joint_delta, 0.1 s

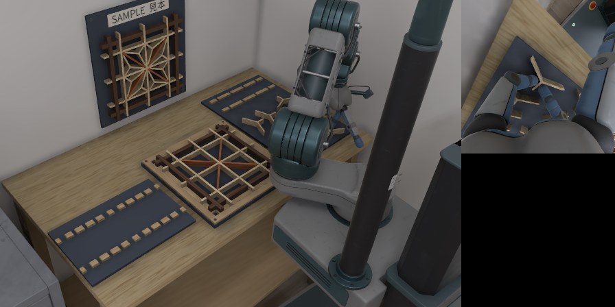R joints -38 98 32 104 0 44 -150, 385 -241 832, 0 0 -100, 2 100 0, 9, tips 0 -14 157, 129 0 133, 0 14 157, -126 0 136. Torso joints 560. Base. Camera -408 785 1759, 59 -49 -64, -60 -80 5

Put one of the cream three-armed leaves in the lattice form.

R500500500500500500500491t500504500i500500500m500493499r500500500 B500500500
